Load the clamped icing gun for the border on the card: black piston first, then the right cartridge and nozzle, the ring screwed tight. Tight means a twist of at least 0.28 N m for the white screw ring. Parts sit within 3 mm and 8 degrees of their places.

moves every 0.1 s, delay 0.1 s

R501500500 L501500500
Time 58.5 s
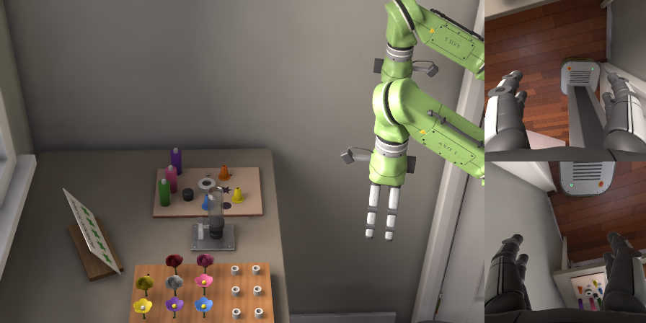C537 R592734620500600500481500402126t518426647i518574647m482574647r482426647e663699609 L573734531500600500519500598126t518574647i518426647m482426647r482574647e643699512

B504500503
B513501511
L499500500 B525502522
R495501500 B536503532
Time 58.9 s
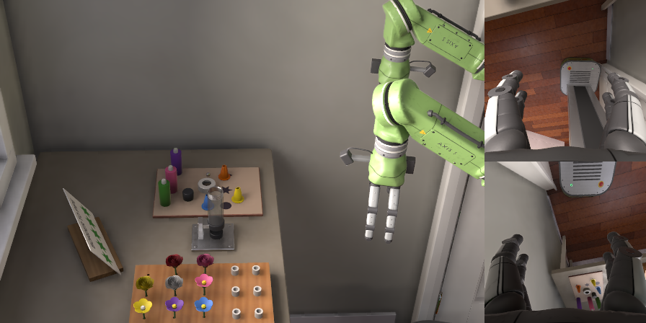C537 R588734618499600500483500401126t518426647i518574647m482574647r482426647e660699609 L572734529499600500517500599126t518574647i518426647m482426647r482574647e641699512

B545504540
B551505545
B553505547
B551505545
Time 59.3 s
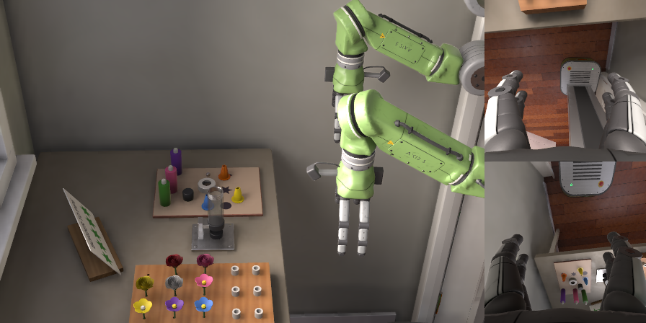C537 R559735610500600500496500400126t518426647i518574647m482574647r482426647e635699610 L554735519500600500504500600126t518574647i518426647m482426647r482574647e627699511

B546504541
B539503534
B529502525
B516502515
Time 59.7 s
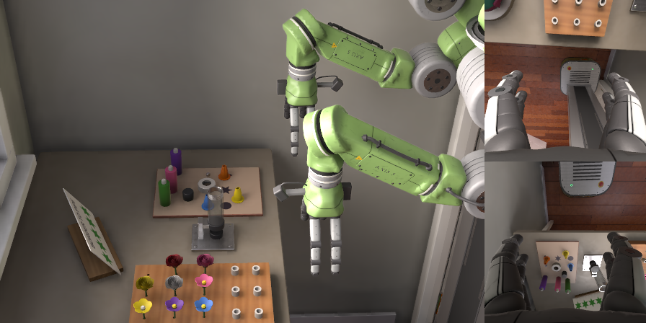C537 R534735598500600500507500400126t518426647i518574647m482574647r482426647e608699607 L540735508500600500493500600126t518574647i518426647m482426647r482574647e614699508

hold
hold
hold
hold
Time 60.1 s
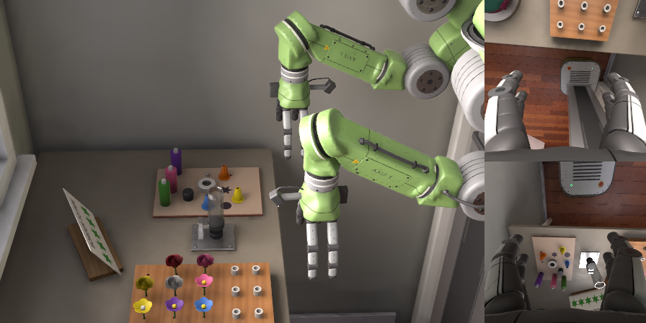C537 R532734596500600500509500400126t518426647i518574647m482574647r482426647e603699606 L539734506500600500491500600126t518574647i518426647m482426647r482574647e611699507

R497501500
hold
hold
hold
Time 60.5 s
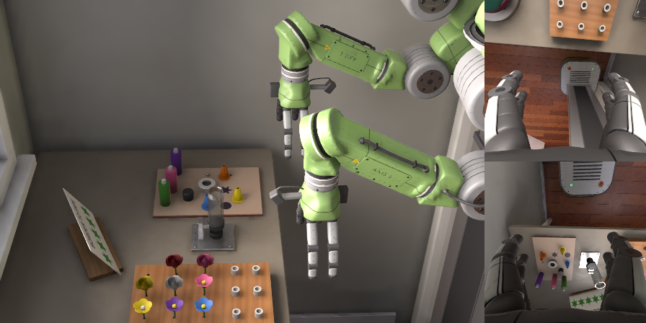C537 R531734596500600500509500400126t518426647i518574647m482574647r482426647e603699606 L538735506500600500491500600126t518574647i518426647m482426647r482574647e611699507

hold
R498502500500502500500t500502500i500499500m500499500r500501500
R492505500500504500500t500507500i500493500m500493500r500507500
R485509500500506500500t500512500i500488500m500488500r500512500
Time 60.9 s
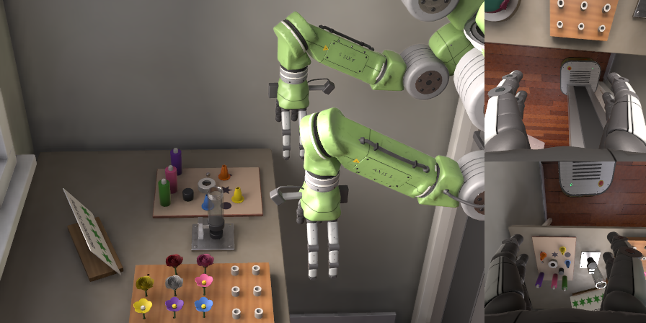C537 R531735596500600500507500400126t518428647i518573647m482573647r482427647e602699606 L539734506500600500491500600126t518574647i518426647m482426647r482574647e611699507

R479513500500508500500t500511500i500489500m500489500r500511500
R474516500500509500500t500508499i500490499m500490499r500510499
R471518500500508501500t500505500i500489500m500489500r500511500
R470519500500508501500t500505500i500489500m500489500r500511500e474512497
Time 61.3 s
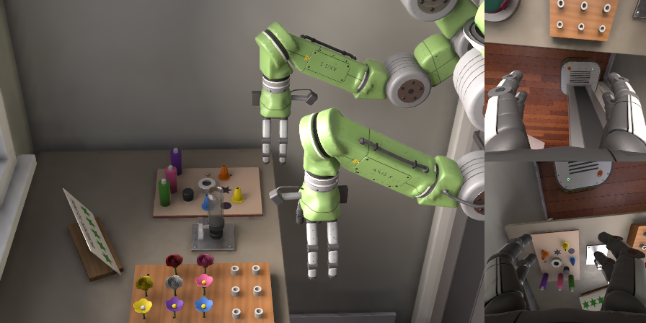C537 R521741596501600500495500400100t518441647i518558647m482558647r482442647e593704605 L539734506500600500491500600126t518574647i518426647m482426647r482574647e611699507

R470519500500509501500t500506500i500488500m500488500r500512500e475506498
R470519500500509501500t500507500i500489500m500489500r500511500
R469519500500509501500t500508500i500489500m500489500r500511500
R469519500500509501500t500509500i500488500m500488500r500512500
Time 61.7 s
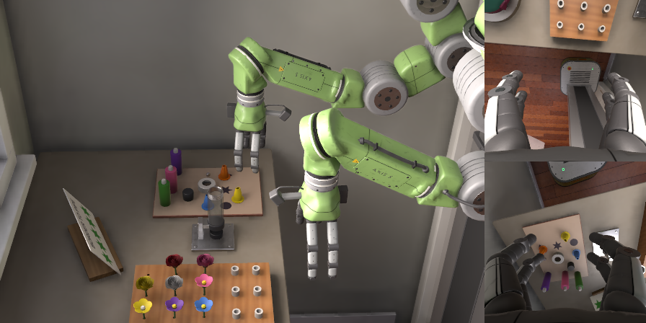C537 R507750596501600500482500402079t518449647i518544647m482544647r482456647e581708603 L539734506500600500491500600126t518574647i518426647m482426647r482574647e611699507

R470519500500508502500t500509500i500488500m500488500r500512500
R470519500500508502500t500509500i500488500m500488500r500512500
R470519500500509501500t500509500i500495500m500495500r500505500
R470519500500509501500t500512500i500494500m500494500r500506500
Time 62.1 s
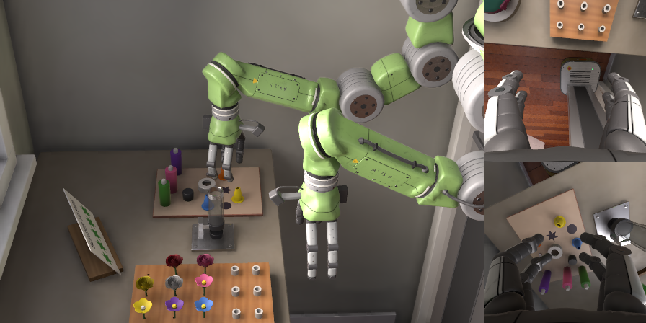C537 R493759596501600500469500405053t518461647i518530647m482530647r482470647e569712602 L539734506500600500491500600126t518574647i518426647m482426647r482574647e611699507

R470519500500509502500t500512500
R472518499500509502500t500503499i500492498m500492498r500508498
R475517499500508501500t500513496i500477493m500477493r500523493
R480513500500508501500t500503499i500497499m500497499r500503499
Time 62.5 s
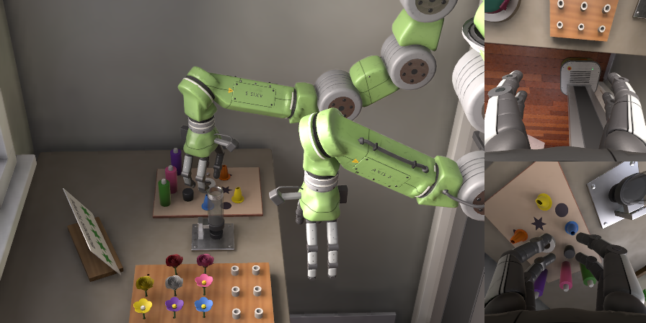C537 R480768595501600500456501410035t518471646i518523646m482523646r482478646e557713602 L539734506500600500491500600126t518574647i518426647m482426647r482574647e611699507

R486509500500507501500t500512497i500489496m500489496r500511496
R493505500500504501500t500497502i500512503m500512503r500488503
R498501500500502501500
hold
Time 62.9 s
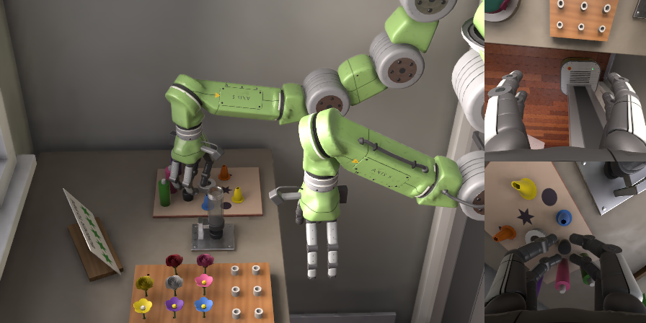C537 R474771595501600500449501414023t518479645i518518645m482518645r482482645e551712601 L539735506500600500491500600126t518574647i518426647m482426647r482574647e611699507

hold
hold
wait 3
R502499500
hold
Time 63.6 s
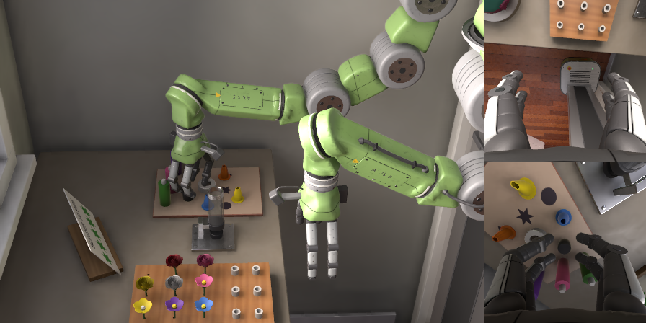C537 R474771595500600500449500414034t518475646i518525646m482525646r482475646e551712601 L539734506500600500491500600126t518574647i518426647m482426647r482574647e611699507

hold
hold
R503504500
R504509500
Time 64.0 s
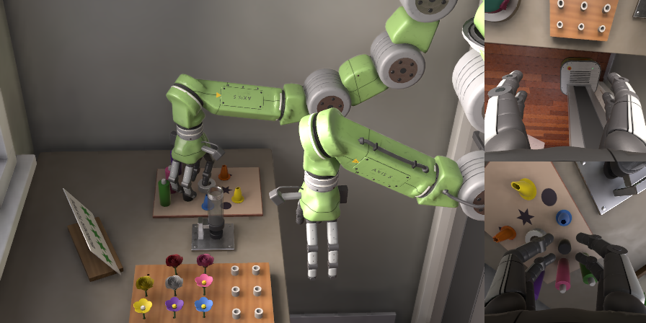C537 R474771595500600500449500414034t518475646i518525646m482525646r482475646e551712601 L539734506500600500491500600126t518574647i518426647m482426647r482574647e611699507

R504512500
R503513500
R502510500
R501504500
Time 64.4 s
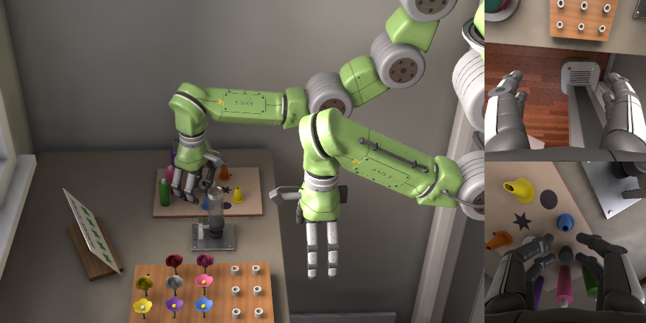C537 R476777595501600500449500414034t518475646i518525646m482525646r482475646e552714601 L539734506500600500491500600126t518574647i518426647m482426647r482574647e611699507

R501501500
hold
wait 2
Rt500505500i500496500m500496500r500504500
hold
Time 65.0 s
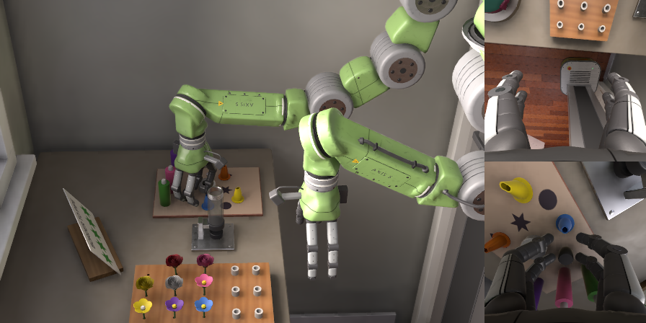C537 R476778595500600500449500414033t518475646i518525646m482525646r482475646e552714601 L539734506500600500491500600126t518574647i518426647m482426647r482574647e611699507

Rt500505500i500496500m500496500r500504500
Rt500501500
Rt500506498i500491497m500491497r500509497
Rt500501500i500499500m500498500r500502500
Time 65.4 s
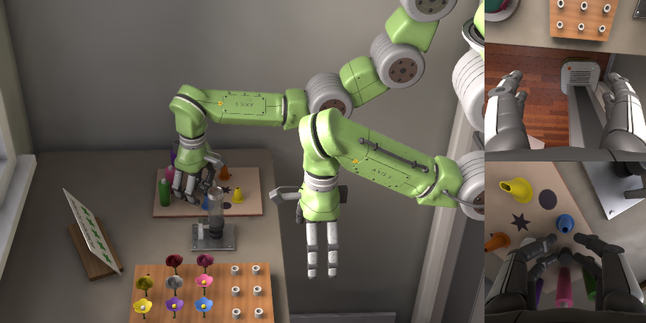C537 R476778595500600500449500414024t518481646i518521646m482521646r482479646e552714601 L539734506500600500491500600126t518574647i518426647m482426647r482574647e611699507

R501499500t500506498i500492497m500491497r500509497
R501498500t500510496i500486495m500483494r500517494
R501492500t500497501i500503502m500499501r500501501
R501483500r500500501
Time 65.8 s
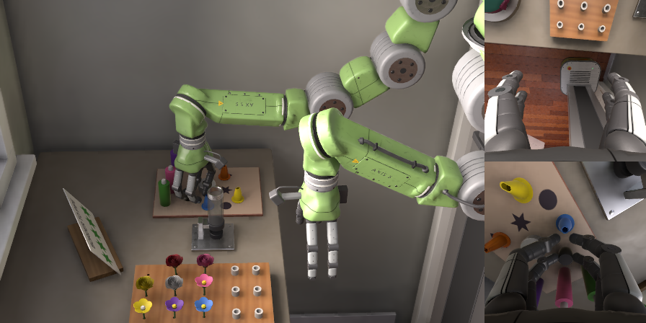C537 R476778595500600500449500414007t518488644i518511643m482519646r482481646e552714601 L539734506500600500491500600126t518574647i518426647m482426647r482574647e611699507

R501471500r500500501
R501460500
R503454497r500502500
R506451490
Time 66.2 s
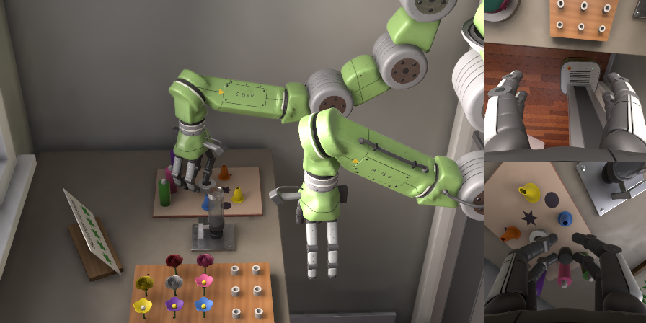C537 R476766595500600500449500414021t518481646i518519647m482520647r482479647e552712601 L539734506500600500491500600126t518574647i518426647m482426647r482574647e611699507

R511456480
R517464469m500498499
R522472461r500503499
R524478457m500497499
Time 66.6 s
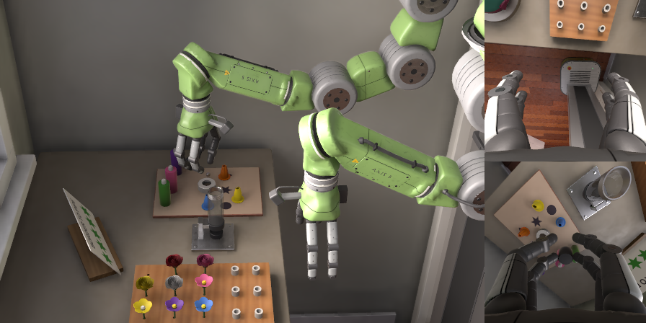C537 R480747587500600500449500414022t518481646i518519647m482520647r482480647e554706598 L539734506500600500491500600126t518574647i518426647m482426647r482574647e611699507

R524483457
R522486459r500503499
R519493467m500497499r500503498
R513502478
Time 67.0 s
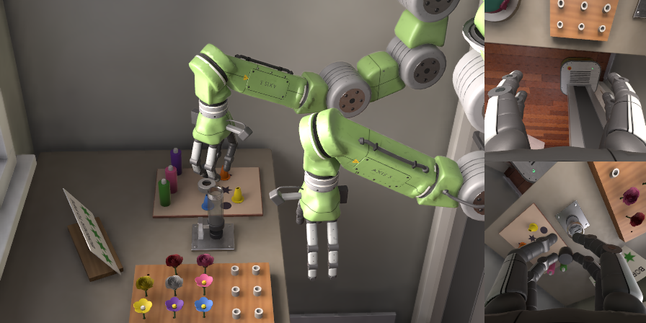C537 R490739569500600501449500414022t518481646i518519647m482520647r482480647e559702592 L539734506500600500491500600126t518574647i518426647m482426647r482574647e611699507

R507506488
R503505496r500503499
hold
R501500501m500496499
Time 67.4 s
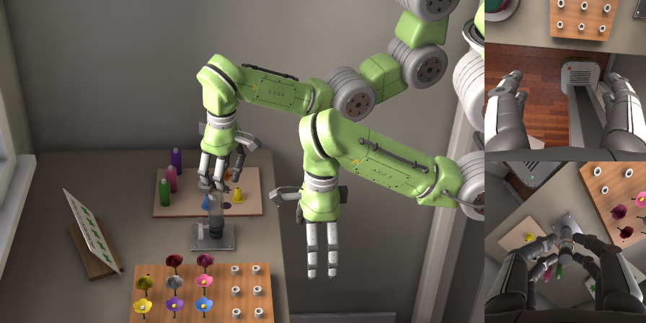C537 R494741562500600501449501414022t518481646i518519647m482520647r482480646e560704590 L539735506500600500491500600126t518574647i518426647m482426647r482574647e611699507

hold
Rr500504500
R501500500
hold
